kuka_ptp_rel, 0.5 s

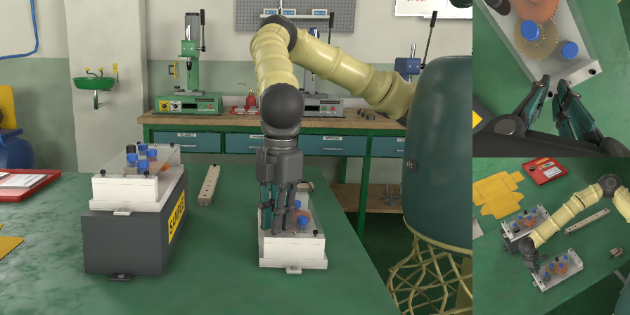R joints 116 1 71 95 116 71 50, 610 263 943, 0 0 -100, -58 81 0, 16. Torso joints 552. Base. Camera 762 1029 1271, -9 -97 -25, -100 9 2

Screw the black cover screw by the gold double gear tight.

PTP_REL {A1 -5.71, A2 1.91, A3 5.66, A4 -0.65, A5 -5.78, A6 5.82, A7 -55.00}
